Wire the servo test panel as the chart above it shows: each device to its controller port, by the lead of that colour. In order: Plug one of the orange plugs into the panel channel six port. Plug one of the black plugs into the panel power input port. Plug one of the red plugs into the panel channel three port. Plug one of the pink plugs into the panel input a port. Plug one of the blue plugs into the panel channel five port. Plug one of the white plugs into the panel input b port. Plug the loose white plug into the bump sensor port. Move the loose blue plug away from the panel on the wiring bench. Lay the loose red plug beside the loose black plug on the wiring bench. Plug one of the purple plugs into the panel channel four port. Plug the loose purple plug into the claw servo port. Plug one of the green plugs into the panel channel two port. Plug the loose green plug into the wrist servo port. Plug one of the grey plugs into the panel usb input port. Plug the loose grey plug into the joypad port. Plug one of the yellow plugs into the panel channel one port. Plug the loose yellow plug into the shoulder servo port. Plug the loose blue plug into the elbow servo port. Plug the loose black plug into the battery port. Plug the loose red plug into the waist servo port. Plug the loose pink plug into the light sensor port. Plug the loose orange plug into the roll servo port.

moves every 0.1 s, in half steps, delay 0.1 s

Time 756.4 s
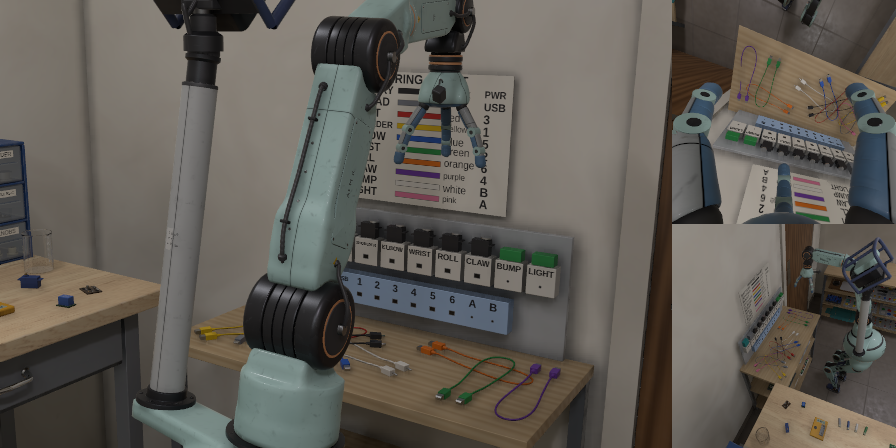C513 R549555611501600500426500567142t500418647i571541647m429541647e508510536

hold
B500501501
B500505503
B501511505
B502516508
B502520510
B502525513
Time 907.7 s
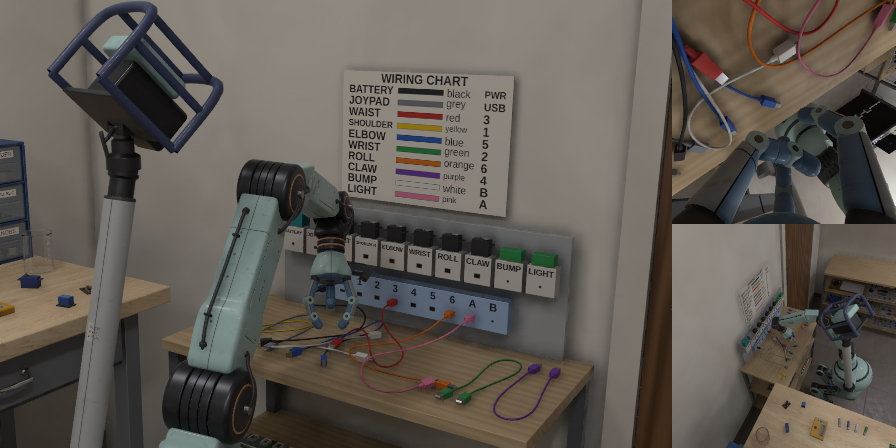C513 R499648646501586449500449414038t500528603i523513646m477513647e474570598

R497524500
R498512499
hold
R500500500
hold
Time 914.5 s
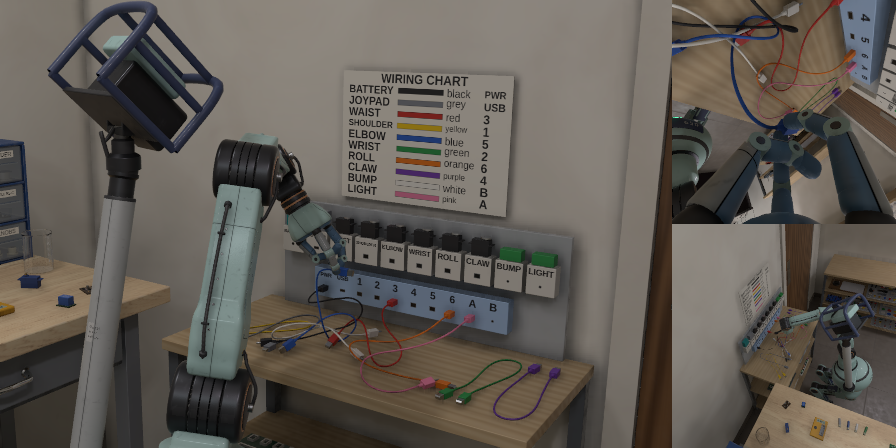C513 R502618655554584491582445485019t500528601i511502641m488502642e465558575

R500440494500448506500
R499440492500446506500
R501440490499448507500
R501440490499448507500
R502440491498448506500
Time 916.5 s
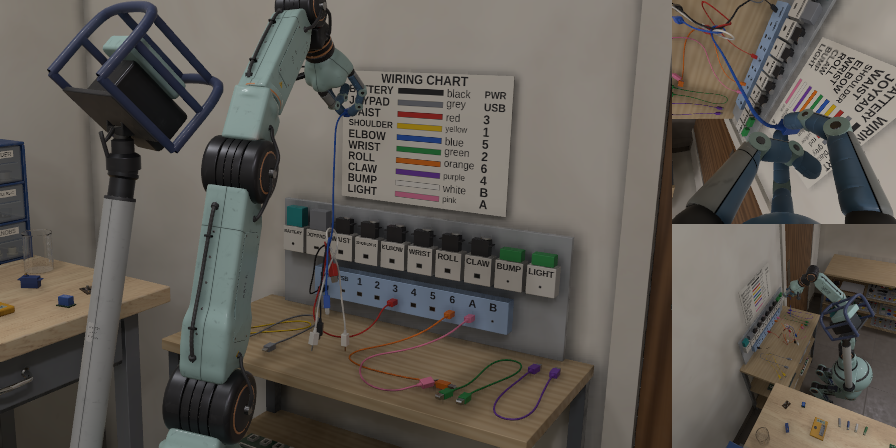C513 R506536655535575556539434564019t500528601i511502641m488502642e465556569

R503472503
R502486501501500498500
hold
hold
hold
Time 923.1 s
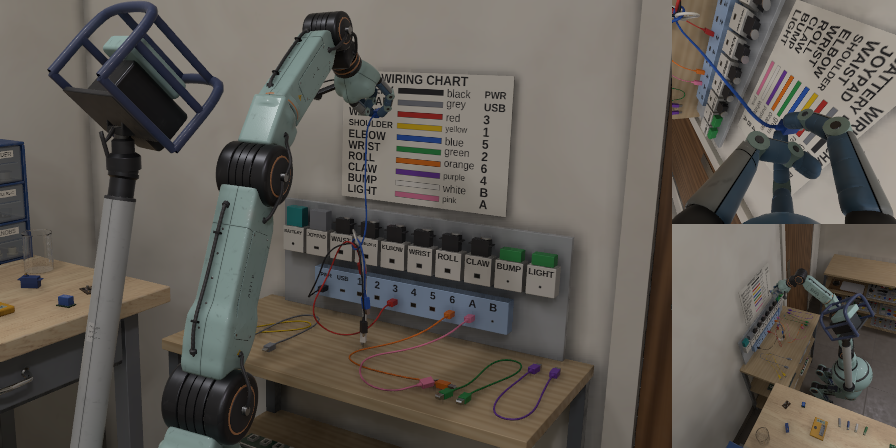C513 R521543676540565564534424556019t500528601i511501641m488502642e468559576

R484546494488500508500
R484548494487500510500
R482548493487500510500
R481546491489500506500
R478544486490500505500
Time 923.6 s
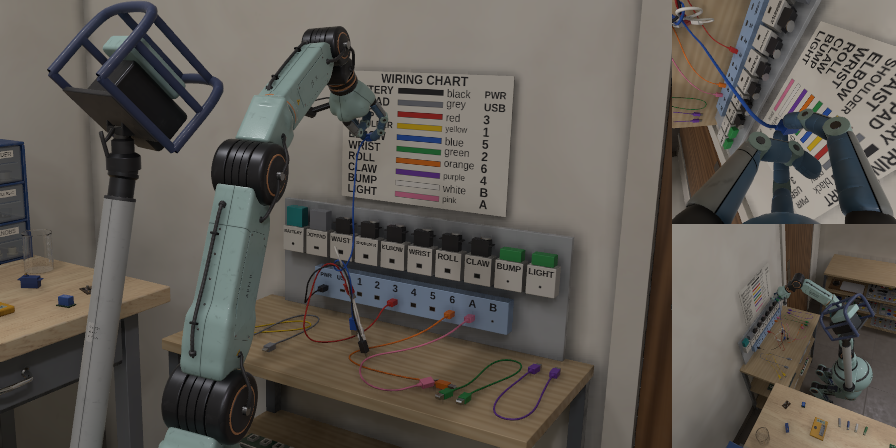C513 R517556674534575556539434564019t500528601i511501641m488502642e466557572

R475546483493500505500
R475546486495500503500
R473546485495500503500
R475546483495500503500
R475546483496500505500
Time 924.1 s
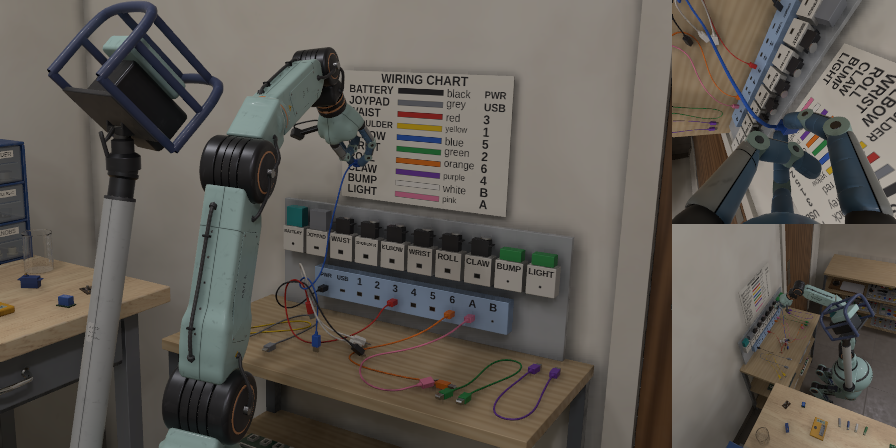C513 R510569670532579552541439568019t500528601i511501641m488502642e462555562

R475546483496500505500
R473546485495500503500
R475546486495500503500
R473548485495500503500
R475548483495500503500
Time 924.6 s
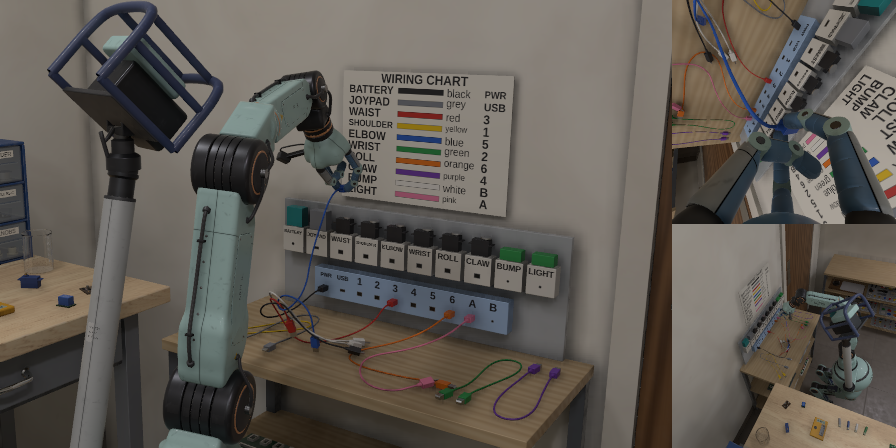C513 R503582666530582549543443570019t500528601i511501641m488502642e461554554

R475544483495498503500
R476544485495498503500
R479540487496500505500
R482532490
R487520494
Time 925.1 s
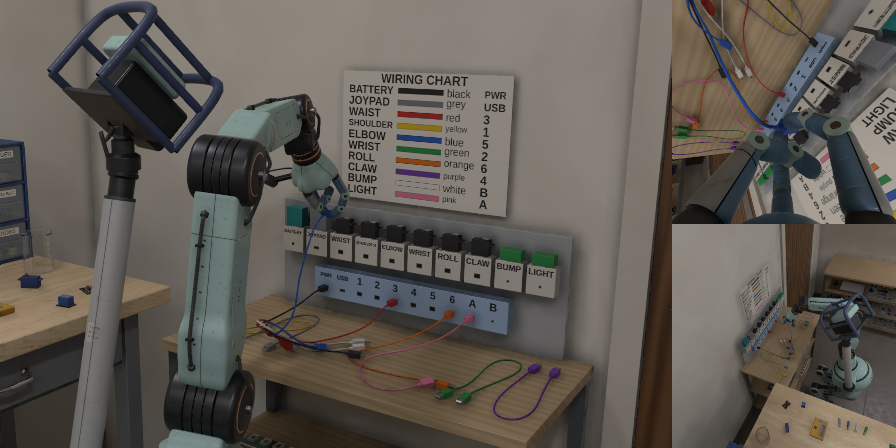C513 R497594662528585546544447572019t500528601i511501641m488502642e461554550

R494510498
R498502499497500500500
hold
hold
R504508495500506500500
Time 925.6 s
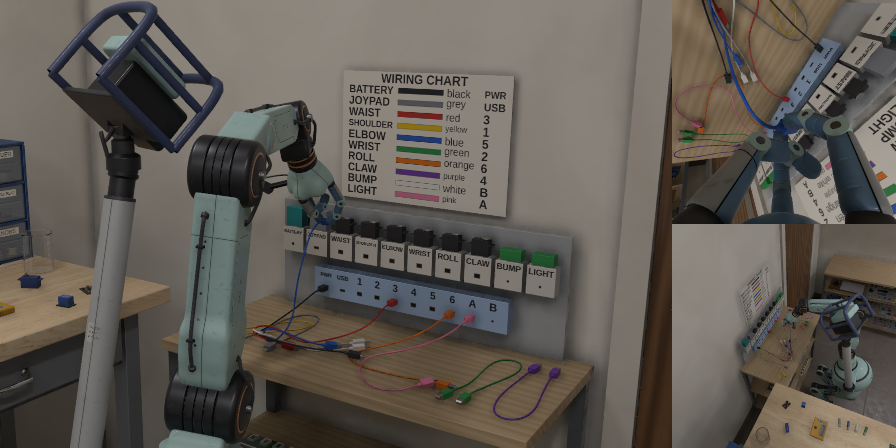C513 R495596661527585544544448573019t500528601i511501641m488502642e461554549

R508518488503514500500
R517536475504528498500
R524554463503542497500
R529568457501550496500
R532572454501554496500
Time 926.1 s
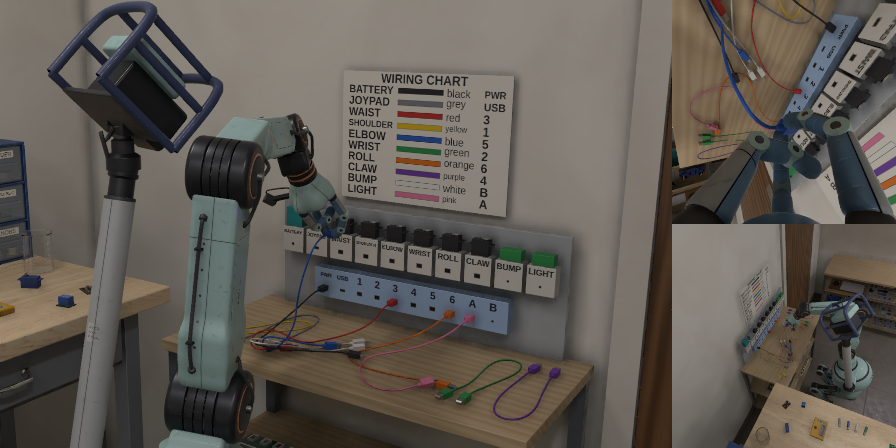C513 R500606655539584538560446558019t500528601i511501641m488502642e461554546

R535574453502556494500
R535576456502554494500
R535576456502554494500
R536576455501556496500
R535574456500556494500
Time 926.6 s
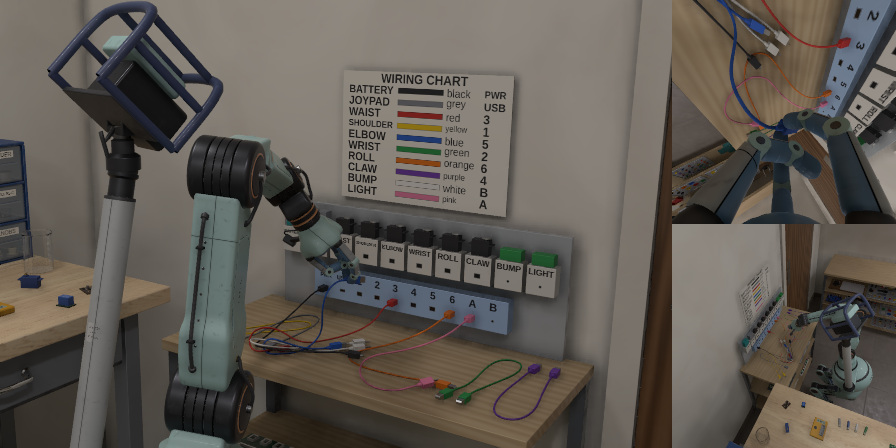C513 R510627642557581515579441520019t500528601i511501641m488502642e461554551

R538576456498556493500
R538576456498556493500
R539576457500554494500
R541576456500554494500
R537572460497550495500
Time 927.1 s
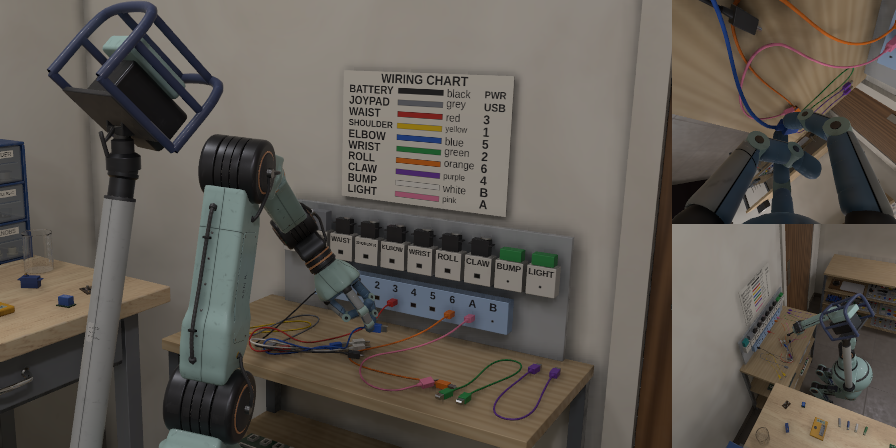C513 R520646630561578486576438482019t500528601i511501641m488502642e463555565

R527564468498538496500
R518554479500526497500
R510542488498514499500
R504536495
R500524500
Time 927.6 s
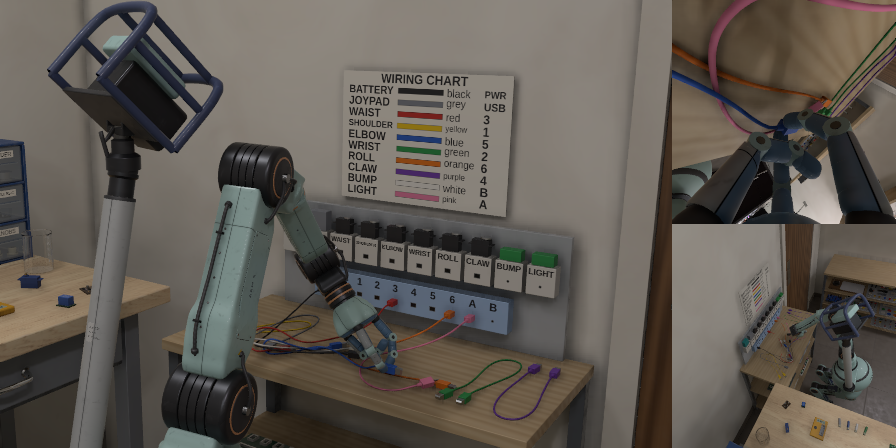C513 R527663622555576466565435460019t500528601i511501641m488502642e469561581

R500516500
hold
hold
R499500502
hold
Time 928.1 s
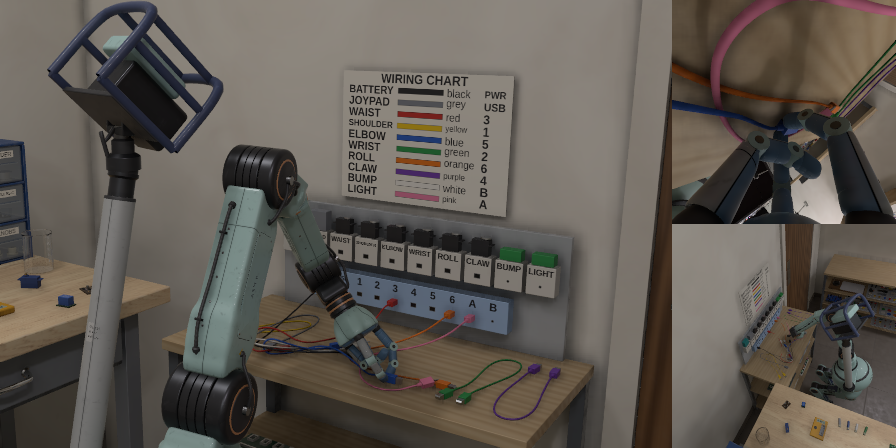C513 R527666622555576466565435461019t500528601i511501641m488502642e470561582

hold
hold
Rt500500499i508505499m492505499
hold
Rt500500501m493505498
Ri508505498m492505498
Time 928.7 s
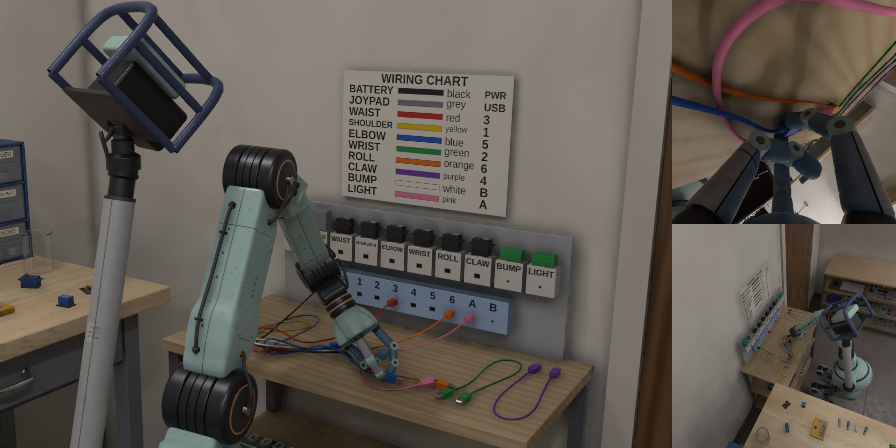C513 R527666622555576466565435461026t500528600i516505640m483506640e470561582

Ri509507503m491507503
Rt500500501i506506505m495505505
Rt500500501i500503504m501502504
Ri498502504m502501504
Ri498501503
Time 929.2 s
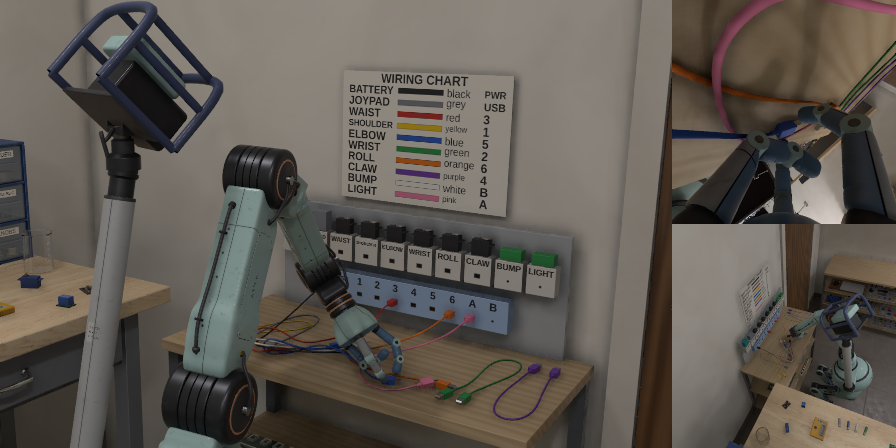C513 R527666622555576466565435461038t500528602i524512644m476512644e470561582

Rm500501502
hold
hold
R500488500
R497472503
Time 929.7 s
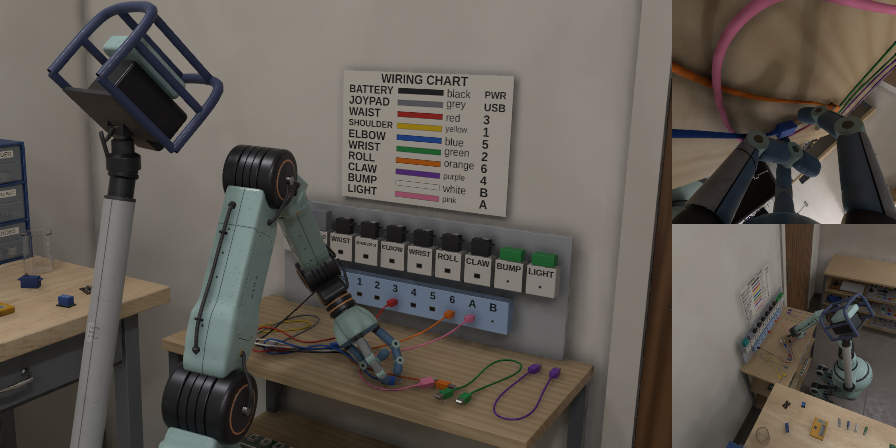C513 R527666622555576466565435461038t500528602i523513646m477513646e470561582

R488456511503494503500
R473444522503484505500
R454442535505470510500
R440446548507462514500
R432448557505456515500
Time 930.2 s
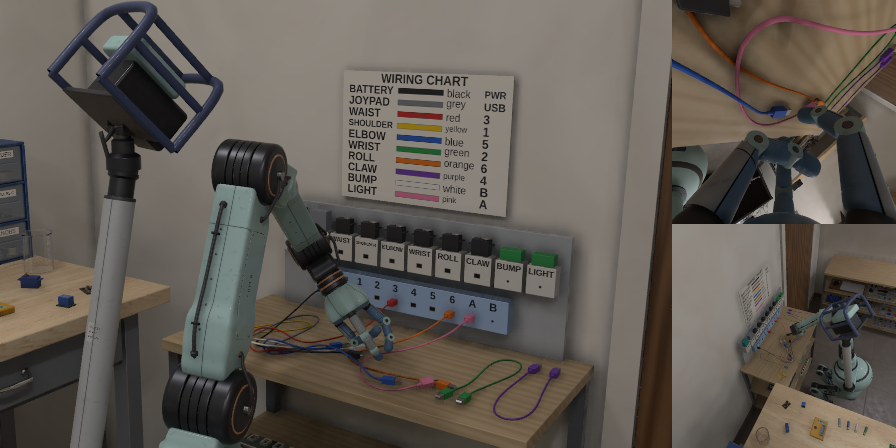C513 R519652628556580478574440470038t500528602i523513646m477513646e465557570

R429452561504454517500
R428458559503454518500
R429464561501454520500
R430470563499452520500
R428476565499450520500
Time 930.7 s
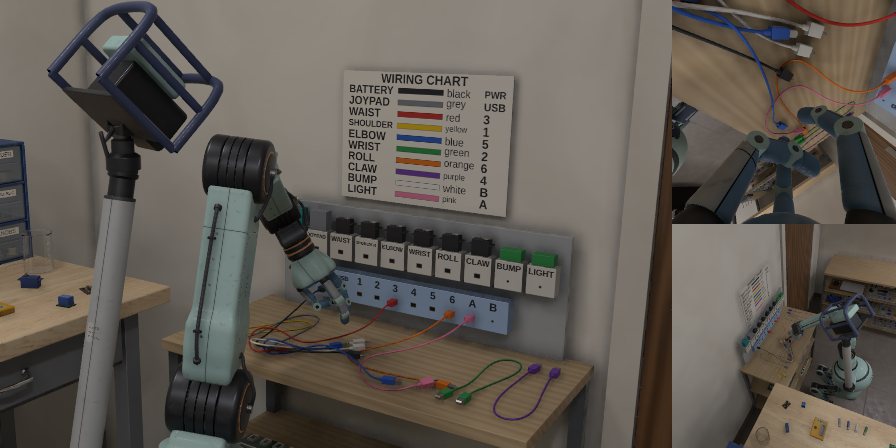C513 R501642643548588500588452501038t500528602i523513646m477513646e464555563

R428482565499450520500
R431486562496452520500
R444500552494462516500
R459512538496472510500
R475518523499482507500
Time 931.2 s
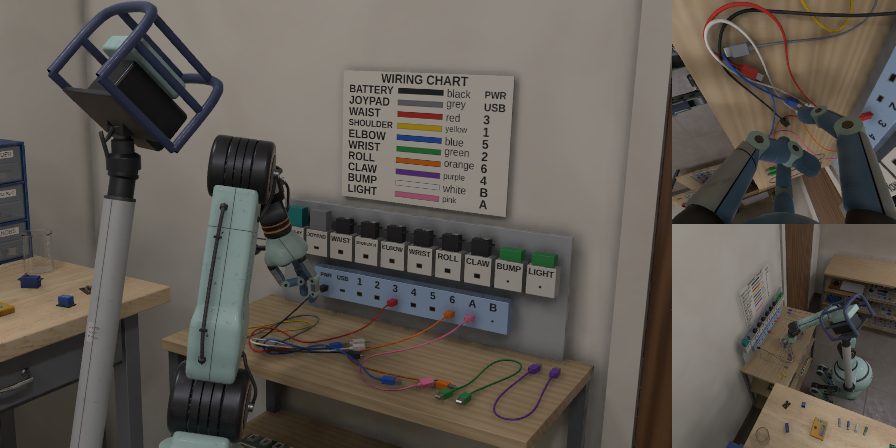C513 R482637660530594513585467540038t500528602i523513646m477513646e464556568

R491516508
R499512502
hold
hold
hold
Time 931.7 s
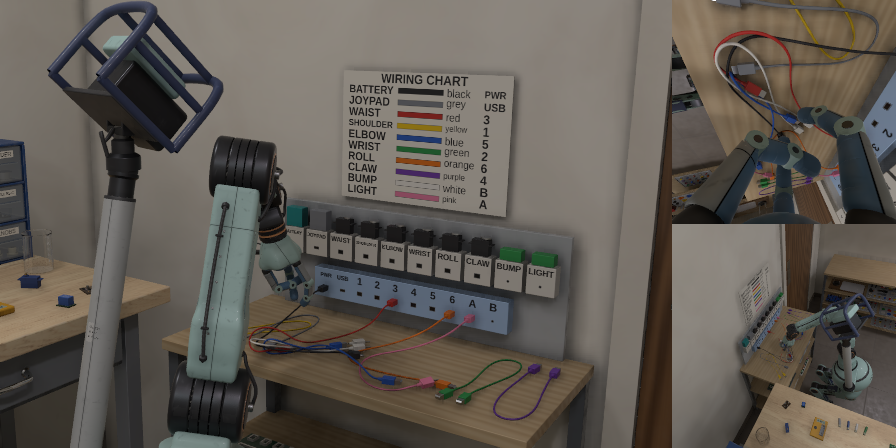C513 R479641663526595515583470547038t500528602i523513646m477513646e464557570

hold
R509500492498506499500
R523498480500514497500
R541498462502526494500
R557500446504536490500
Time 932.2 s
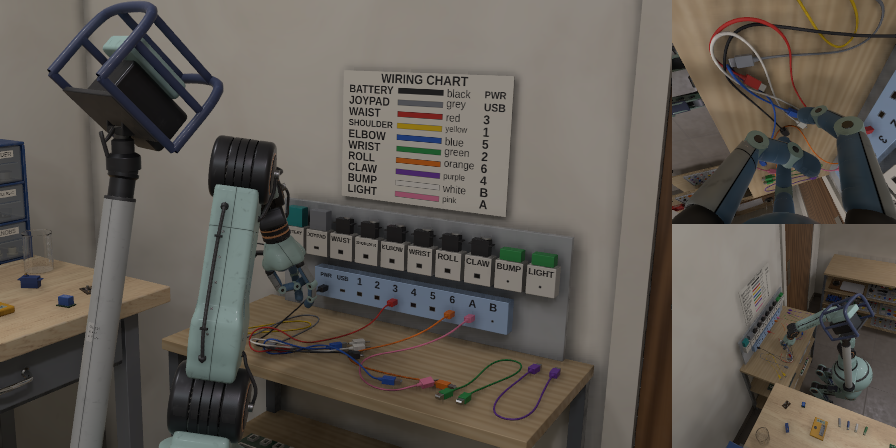C513 R484641658529595513587468538038t500528602i523513646m477513646e464556567

R569502438502544489500
R575504435502548489500
R572506435500548487500
R575508435499548486500
R576514436499548486500
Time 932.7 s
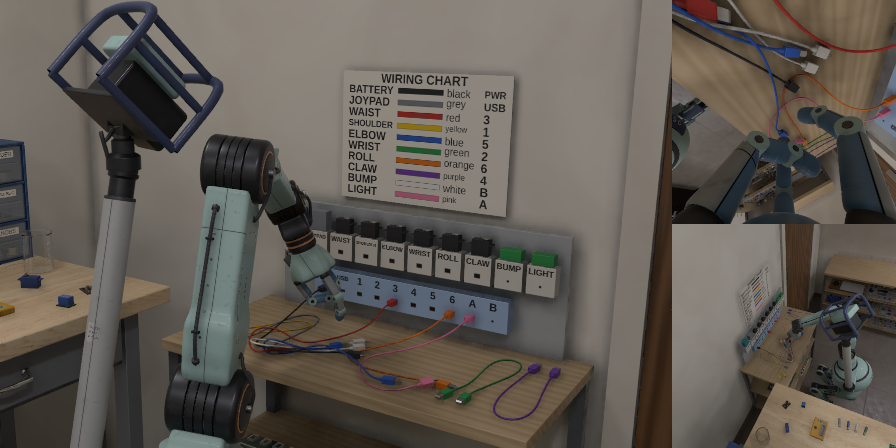C513 R504642641542591499591458498038t500528602i523513646m477513646e463555562

R576520433498548487500
R573522436495546488500
R571524439495542488500
R555530455496534489500
R537536469498524493500
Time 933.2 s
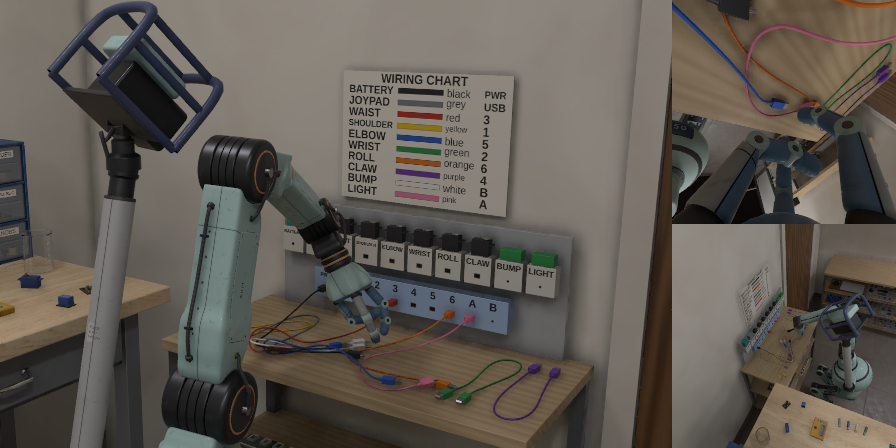C513 R523648624546586479578449464038t500528602i523513646m477513646e464556566

R520532486498512496500
R507524495
R500512500
hold
hold
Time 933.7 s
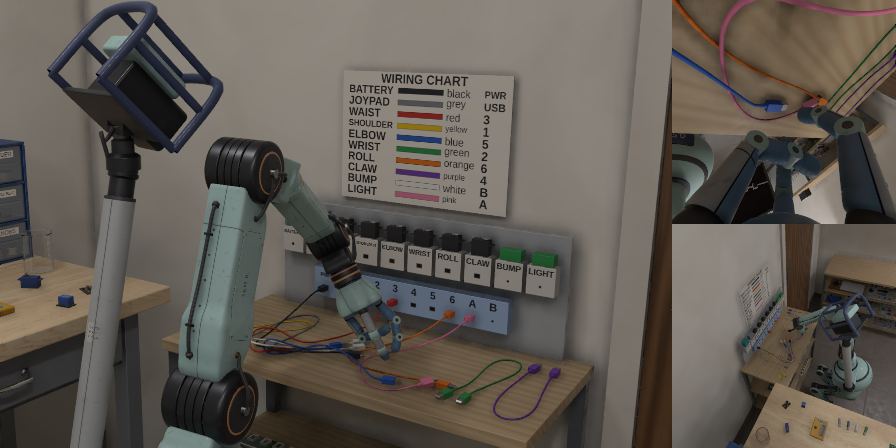C513 R526653622547585476575448460038t500528602i523513646m477513646e465557570

R498516496500492500500
R495532493500484500500
R495540493500480500500
R495546493500480500500
R497540495
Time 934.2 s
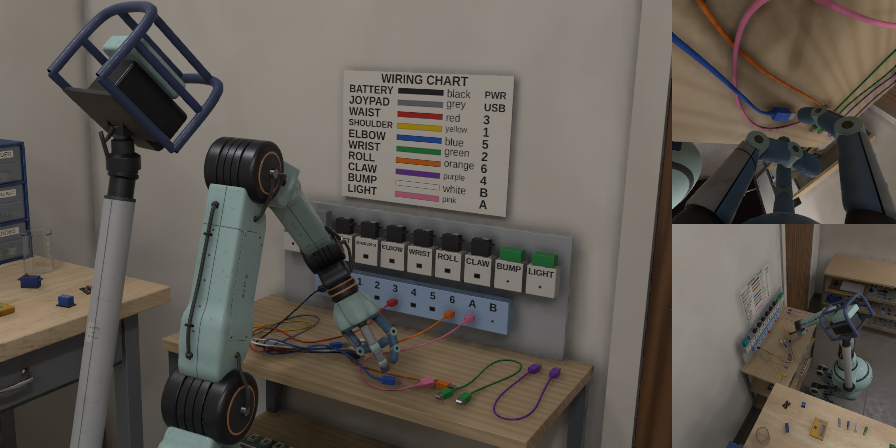C513 R525661621549585481580447470038t500528602i523513646m477513646e465556569

R498528499
R500514500
R500506500
hold
hold
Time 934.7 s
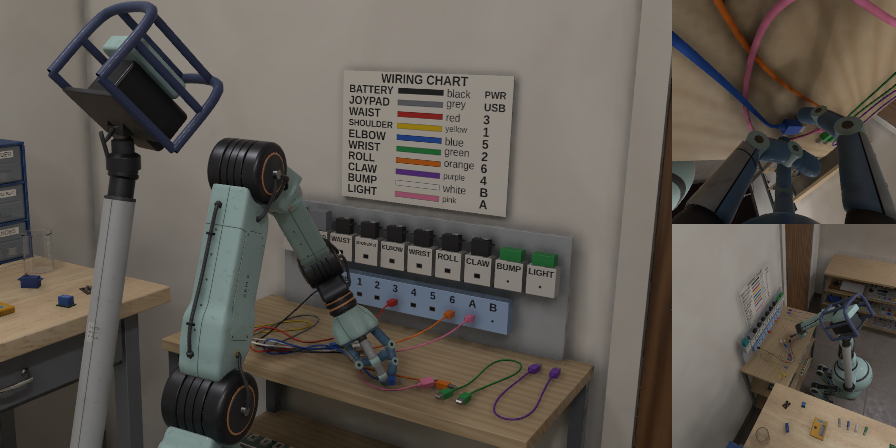C513 R525666621550585483580448472038t500528602i523513646m477513646e466557571

hold
Ri492495501m508496501
Ri483490492m517491492
Ri483490492m517491492
Ri483491491m517491491
Ri483493490m517493490
Ri482496489m518495489
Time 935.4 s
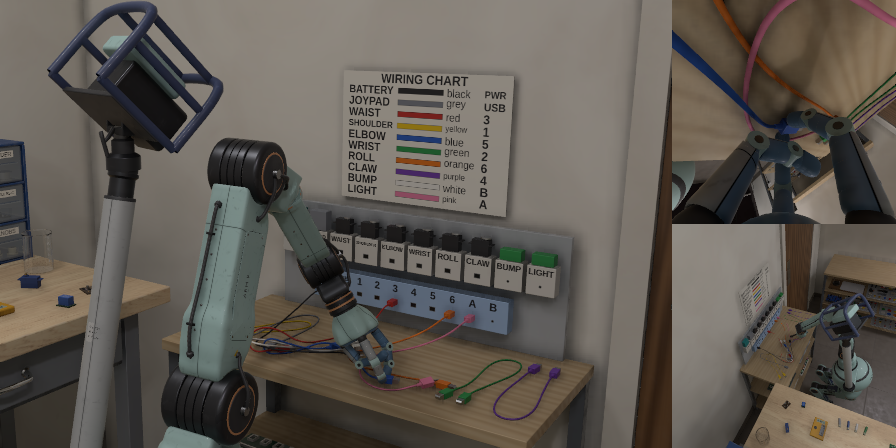C513 R525666621550585483580448472022t500528602i513504643m486504643e466557571

hold
Rt500500498i482499490m517498490
Rm517499491
hold
hold
hold
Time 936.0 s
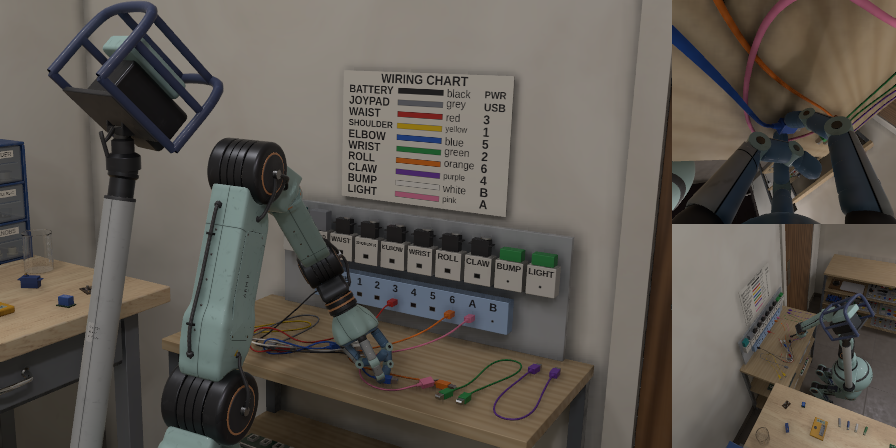C513 R525666621550585483580448472021t500528600i513502642m487503641e466557571

R500490500
R500478500500498500500
R500462500500494500500
R497450500500486500500
R494448500500474500500
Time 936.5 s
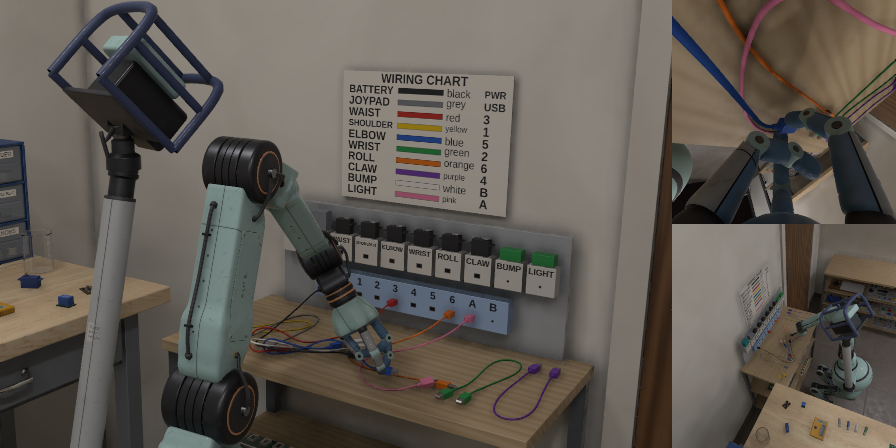C513 R525658621550585486582448476021t500528601i513502642m487503641e463555566

R492450501500462500500
R492452501501452498500
R492454501503448500500
R495458506502448501500
R503466515502448501500
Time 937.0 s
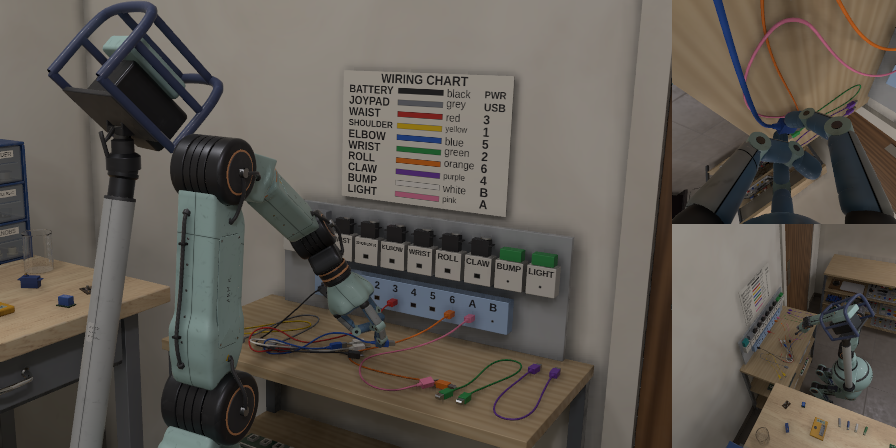C513 R522646622552585510584447513021t500528600i513502642m487503641e453553548

R517478536503452500500
R531492559501454498500
R546504579500454500500
R552510590503456500500
R555514595503456500500
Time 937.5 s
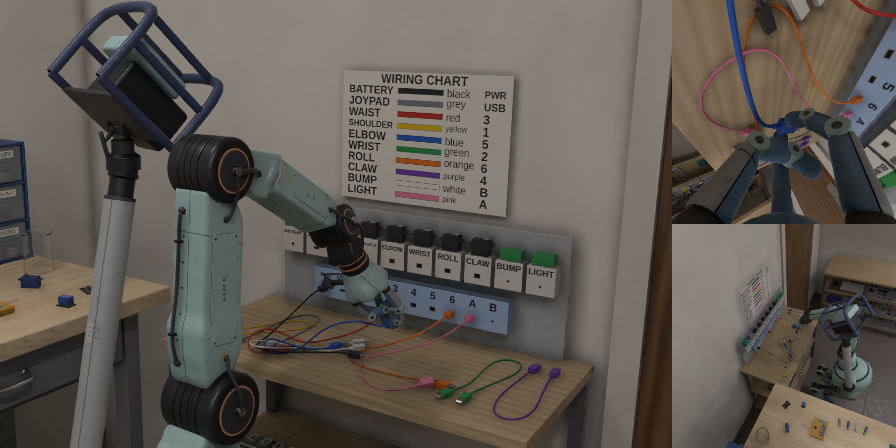C513 R531644640543585531571447547021t500528601i513502642m487503641e457554558

R557514596503456500500
R555514592503460500500
R552514587503464500500
R545518576503472500500
R536520560503482500500
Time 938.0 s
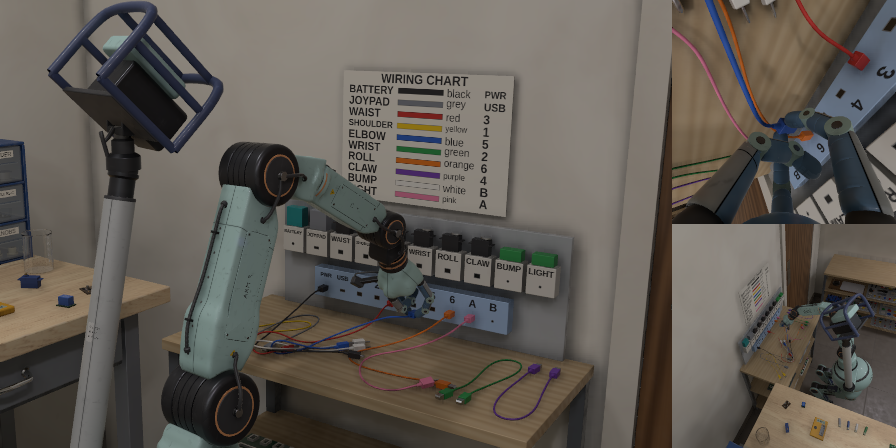C513 R545647664529585545551447568021t500528600i513502642m487503641e473560578

R523516541
R512510523
R504506511500498500500
hold
hold
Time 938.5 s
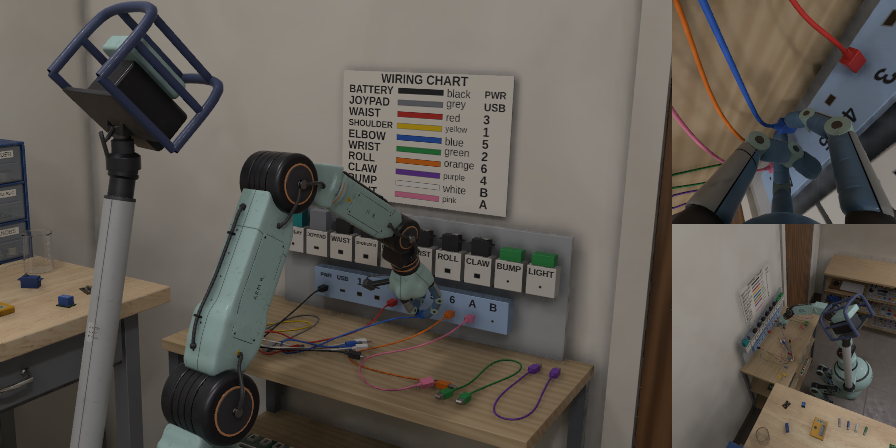C513 R548650671527585546548447570021t500528601i513502642m487503641e478563583

hold
hold
hold
R506500508503500497500
R511500518504500495500
R511502518504500495500
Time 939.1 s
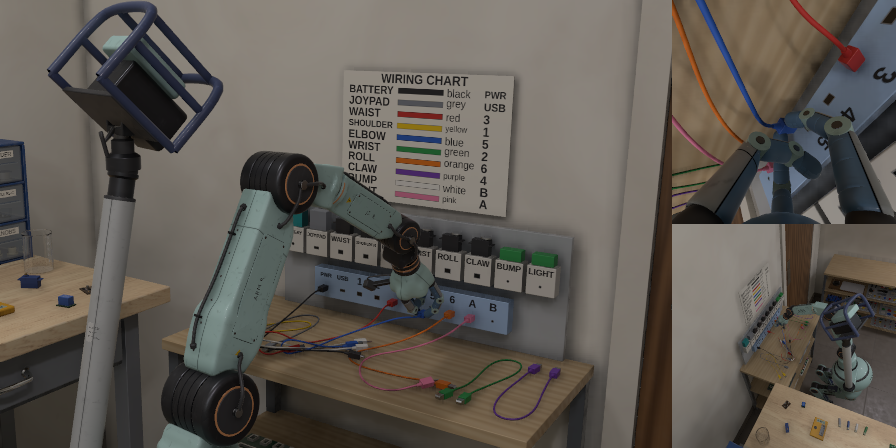C513 R549650673528583548547445569021t500528600i513502642m487503641e478564584

R510502516
R508500515
R510500513
R508500512
R506500511
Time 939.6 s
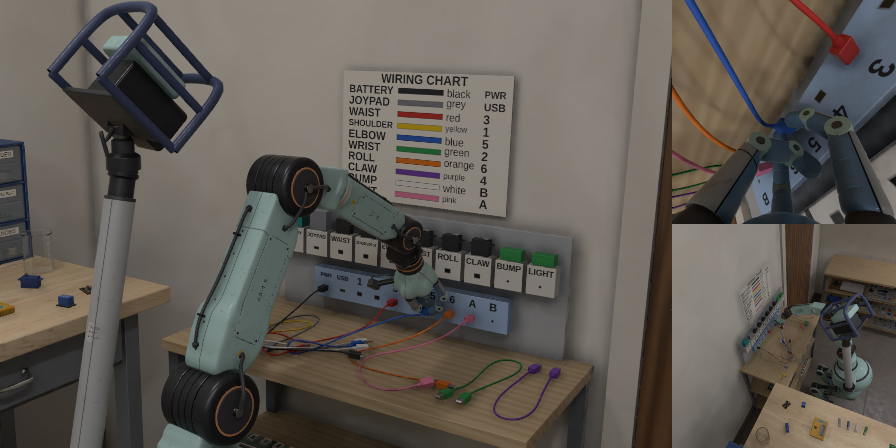C513 R552650676529583548547444568020t500528601i513502642m487502641e480565586

hold
hold
R502502504
hold
hold
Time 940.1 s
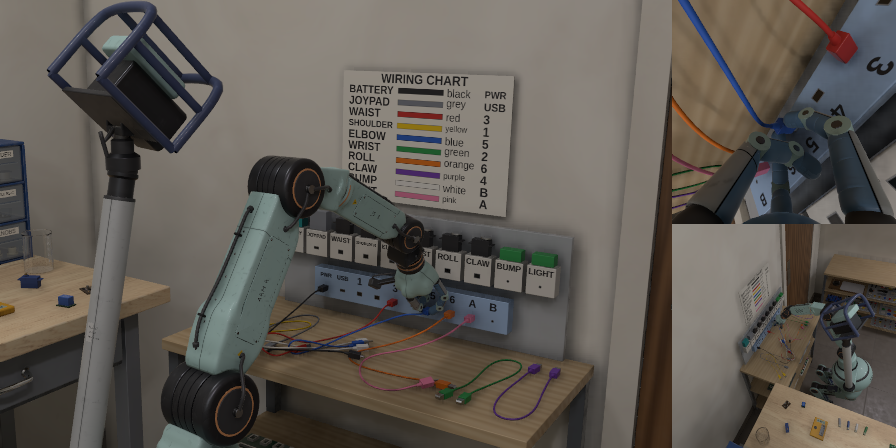C513 R552650677529582548546443568020t500528600i513501641m486501640e481566586

R503502503503500505500
R505502504505500507500
R503502505497500495500
R502500507490500484500
R500500506494500492500
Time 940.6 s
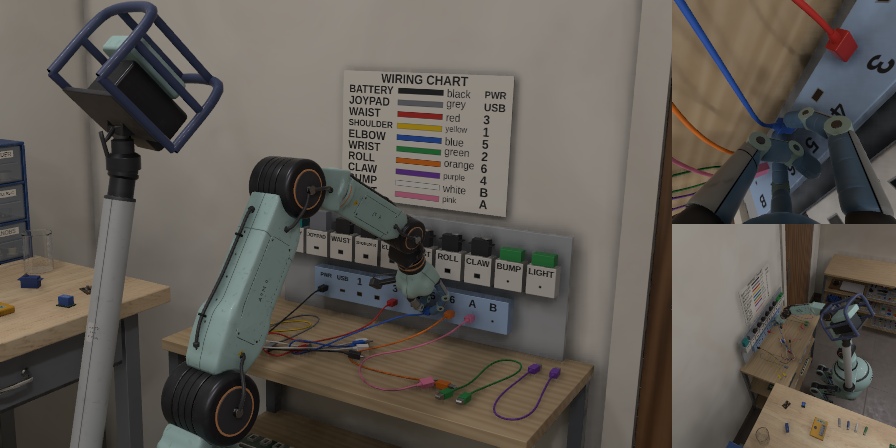C513 R552650677532582547545443569020t500528601i513501641m487501640e481566587

R503500503503500505500
hold
R500502500
hold
hold
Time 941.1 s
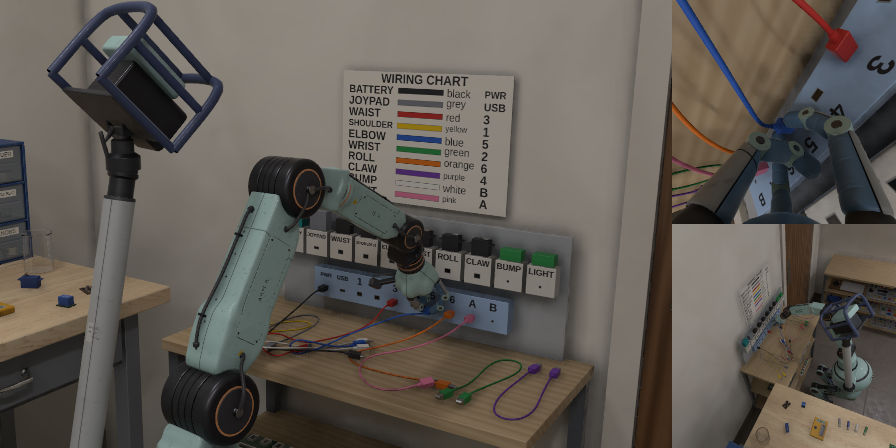C513 R552650677530582548546443568020t500528600i513501641m487501640e481566587

hold
Rt500500502i507506499m493506499
hold
Ri506507499m494507499
R500500500t500500499i508507499m492507499
Rt500500498i505505504m495506504
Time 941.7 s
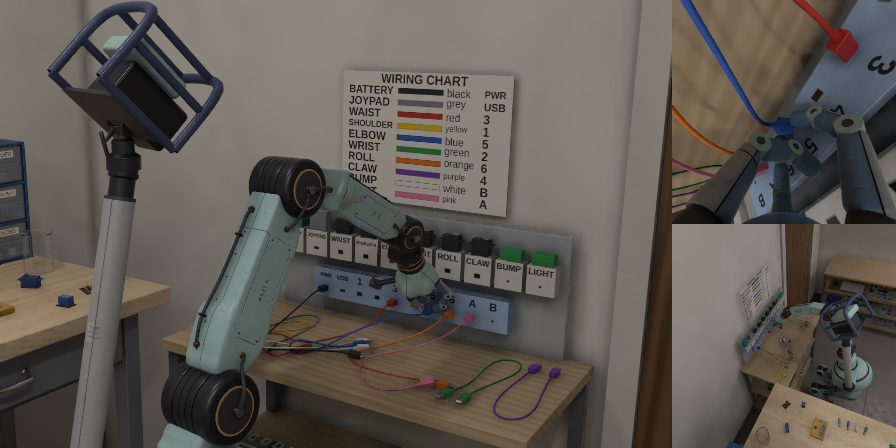C513 R552650678530582548546443568031t500528602i519508640m480508639e481566587

Ri501503504m500502504
Ri496500503m505499503
Ri497500503m504499503
Rt500500501i499500503m502501503
Rt500500502i500501503
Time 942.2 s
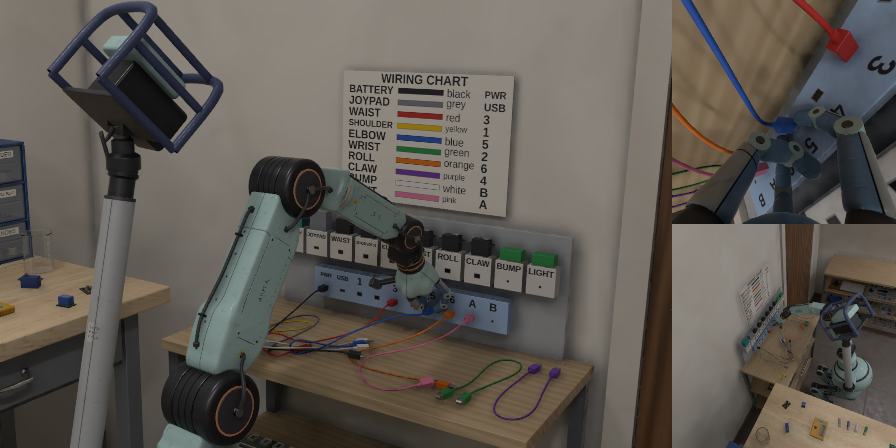C513 R552650677530582548546443568033t500528601i520511646m480511645e481566587

Rm500501502
hold
R498500499
R494500489
R487500478499500502500
R484504476496496505500
R487508478495494509500
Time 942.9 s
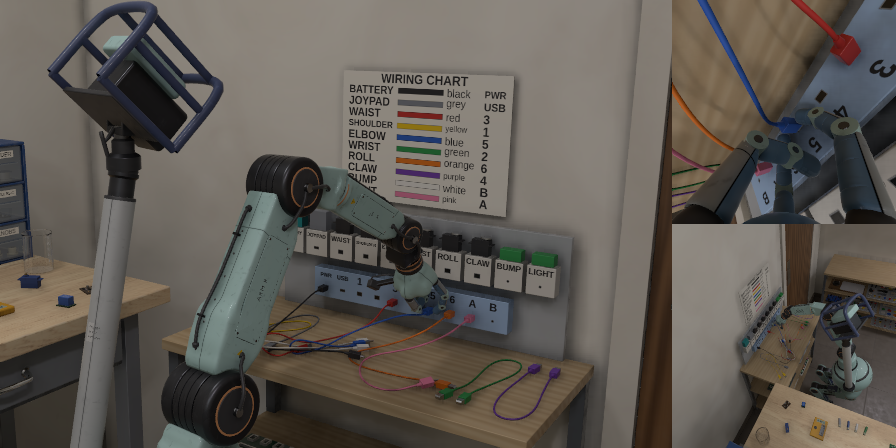C513 R550650674529583548546444569033t500528602i520511647m480511646e479565585

R493504486496496507500
hold
hold
hold
Ri492495500m509495500
Ri491495500
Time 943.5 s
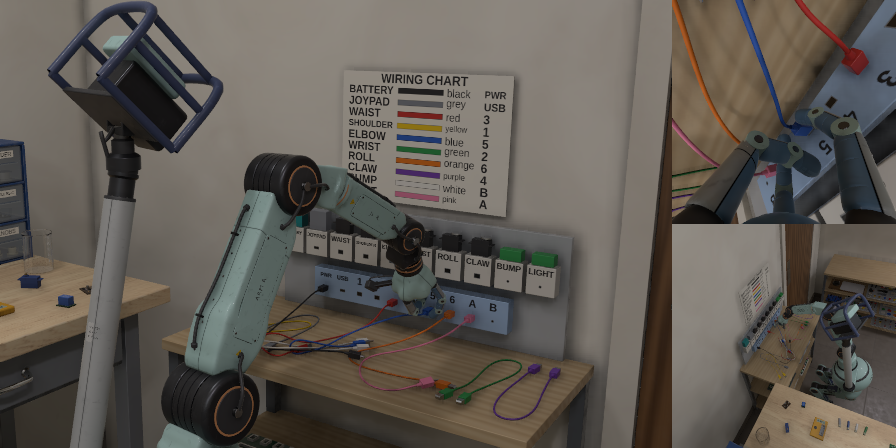C513 R549651672525585546547448571033t500528602i520511647m481511646e479564584

Ri491495500
hold
Rm502499500
hold
hold
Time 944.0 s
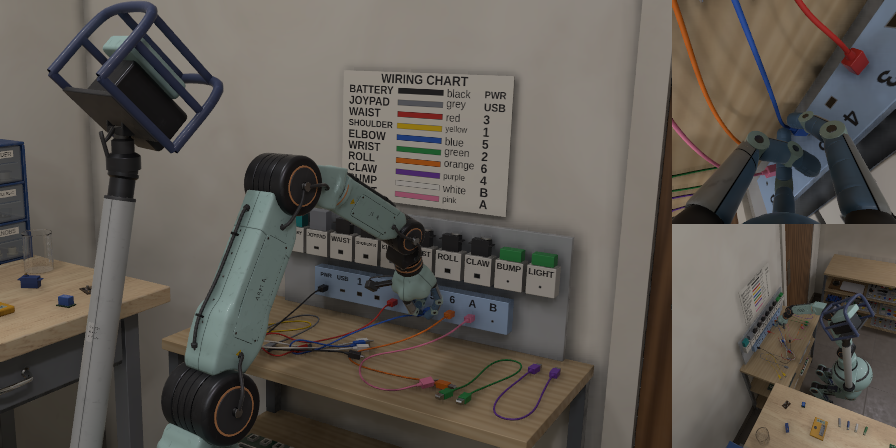C513 R549651672525585546547448571019t500528602i511506647m489506647e479564584

hold
Rt500500499
Rt500500498
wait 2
R502500504
R506498508t500500501
R506498511t500500502
